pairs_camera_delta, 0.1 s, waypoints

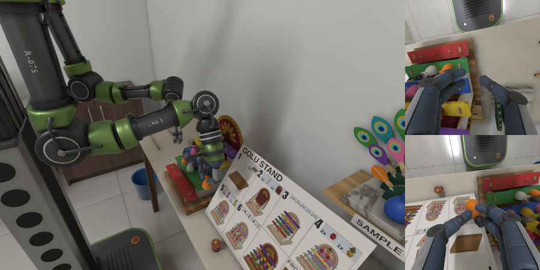R 19 136 673, -7 78 62, -45 -58 68, 2, tips 0 -8 144, 12 13 146, -12 9 146. L -113 14 942, 5 93 37, -23 -35 91, 23, tips 0 21 145, 12 -20 146, -12 -19 146. Base. Camera 666, -1 -86 -51

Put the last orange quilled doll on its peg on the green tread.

R: position x=-32 y=-37 z=+81 rotation rx=+0.5 ry=-8.0 rz=-4.6 grip=-2 thumb thumb_x=+0 thumb_y=+5 thumb_z=-2 index index_x=+0 index_y=-7 index_z=-3 middle middle_x=+0 middle_y=-5 middle_z=-2 | L: position x=+0 y=+0 z=-1 rotation rx=+0.4 ry=+0.2 rz=+0.1 grip=+1 thumb thumb_x=+0 thumb_y=+0 thumb_z=+0 index index_x=+0 index_y=-1 index_z=+0 middle middle_x=+0 middle_y=+0 middle_z=+0 | base forward=+0 left=+0 turn_left=+0.0
